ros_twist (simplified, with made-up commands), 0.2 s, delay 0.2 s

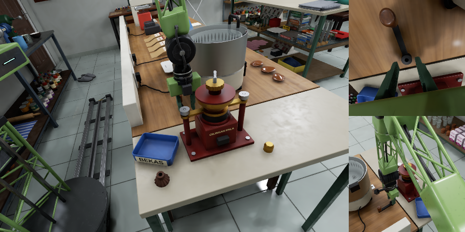R 778 91 31, 0 0 -100, 97 24 0, 40. Base. Camera 788 -480 461, -8 78 -62, 99 0 -13

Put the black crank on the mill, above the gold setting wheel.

twist: {linear: {x: -0.005, y: 0.001, z: -0.061}, angular: {x: 0.00, y: 0.00, z: 0.04}}
gripper: {position: 0.040}
cmd_vel: {linear: {x: 0.000, y: 0.000}, angular: {z: 0.00}}
